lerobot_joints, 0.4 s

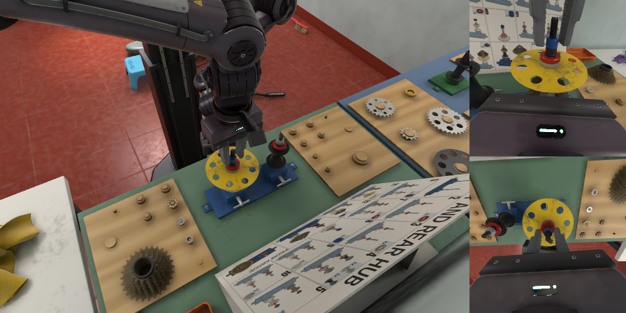R joints 83 18 -107 94 -71 -9 163, 425 -40 176, 0 0 -100, 5 -100 0, 26. L joints 6 13 -83 74 61 -6 29, 423 -39 99, 94 -25 -21, -26 -97 0, 24. Torso joints 899. Base. Camera 746 -216 653, -53 30 -80, 49 87 0
{"right_j1.pos": 82.6, "right_j2.pos": 18.3, "right_j3.pos": -107.5, "right_j4.pos": 94.0, "right_j5.pos": -70.8, "right_j6.pos": -8.7, "right_j7.pos": 162.5, "right_grip.pos": 24, "left_j1.pos": 6.0, "left_j2.pos": 12.9, "left_j3.pos": -82.9, "left_j4.pos": 73.6, "left_j5.pos": 61.4, "left_j6.pos": -6.4, "left_j7.pos": 29.3, "left_grip.pos": 21, "t1.pos": 899.2, "forward.pos": 0.0, "left.pos": 0.0, "turn_left.pos": 0.0}

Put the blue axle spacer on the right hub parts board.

{"right_j1.pos": 82.6, "right_j2.pos": 18.2, "right_j3.pos": -107.4, "right_j4.pos": 94.0, "right_j5.pos": -70.8, "right_j6.pos": -8.6, "right_j7.pos": 162.5, "right_grip.pos": 0, "left_j1.pos": 6.0, "left_j2.pos": 12.9, "left_j3.pos": -82.9, "left_j4.pos": 73.6, "left_j5.pos": 61.4, "left_j6.pos": -6.3, "left_j7.pos": 29.3, "left_grip.pos": 0, "t1.pos": 899.3, "forward.pos": -0.2, "left.pos": 0.2, "turn_left.pos": 0.0}
